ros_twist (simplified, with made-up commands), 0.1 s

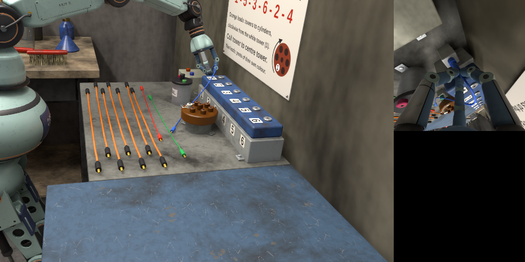R 715 191 116, 31 -37 -87, 52 -71 49, 4, tips 0 -8 146, 9 5 146, -9 6 147. Base. Camera 192 -1217 552, 30 86 -42, 95 -29 8

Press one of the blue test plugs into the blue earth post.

twist: {linear: {x: -0.006, y: 0.003, z: -0.026}, angular: {x: 0.00, y: 0.00, z: 0.00}}
gripper: {position: 0.000}
thumb: {thumb_x: 0.000, thumb_y: 0.000, thumb_z: 0.000}
index: {index_x: 0.000, index_y: 0.002, index_z: -0.010}
middle: {middle_x: 0.000, middle_y: 0.000, middle_z: 0.000}
cmd_vel: {linear: {x: 0.000, y: 0.000}, angular: {z: 0.00}}
